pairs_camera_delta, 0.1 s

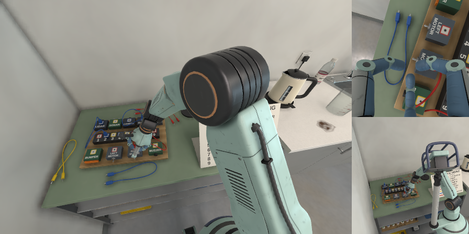R -197 164 646, -46 74 49, 0 -55 83, 22, tips 0 -19 133, 16 10 133, -16 9 133. Base. Camera 1554, 0 -68 -73

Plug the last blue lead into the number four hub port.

position x=-21 y=+28 z=-7 rotation rx=-7.2 ry=+11.1 rz=+9.0 grip=+1 thumb thumb_x=+0 thumb_y=+0 thumb_z=+0 index index_x=+0 index_y=+0 index_z=+0 middle middle_x=+0 middle_y=+0 middle_z=+0 | base forward=+0 left=+0 turn_left=+0.0
